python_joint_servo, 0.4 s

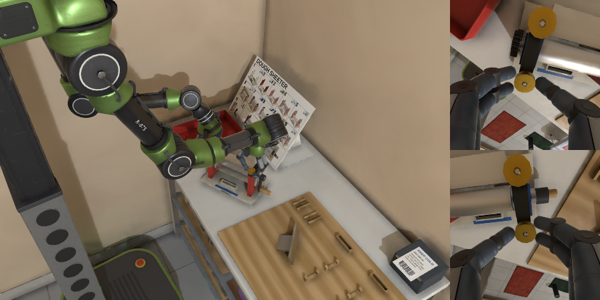R joints 3 17 71 36 -104 68, 544 -182 151, 1 -1 -100, 40 -92 1, 24, tips 0 -22 145, 12 19 146, -12 20 147. L joints -28 3 90 21 -59 146, 471 -23 151, -1 1 -100, 55 -83 -2, 24, tips 0 21 145, 12 -20 146, -12 -21 147. Torso joints 830. Base. Camera -94 -996 1223, 39 61 -69, 84 -55 0
right.servo_j([0.049, 0.301, 1.237, 0.631, -1.823, 1.179])
right.gripper.move(0.024)
right.move_thumb(0.000, -0.022, 0.145)
right.move_index(0.012, 0.019, 0.146)
right.move_middle(-0.012, 0.020, 0.147)
left.servo_j([-0.487, 0.046, 1.569, 0.364, -1.026, 2.550])
left.gripper.move(0.024)
left.move_thumb(0.000, 0.021, 0.145)
left.move_index(0.012, -0.020, 0.146)
left.move_middle(-0.012, -0.021, 0.147)
torso.move(0.830)
base.move(0.000, 0.000, 0.000)

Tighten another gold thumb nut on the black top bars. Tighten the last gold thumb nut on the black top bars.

right.servo_j([0.030, 0.356, 1.150, 0.554, -1.942, 0.957])
right.gripper.move(0.000)
right.move_thumb(0.000, -0.004, 0.138)
right.move_index(0.012, 0.006, 0.141)
right.move_middle(-0.012, 0.005, 0.142)
left.servo_j([-0.531, 0.024, 1.587, 0.156, -0.927, 2.900])
left.gripper.move(0.013)
left.move_thumb(0.000, 0.012, 0.142)
left.move_index(0.012, -0.013, 0.144)
left.move_middle(-0.012, -0.014, 0.145)
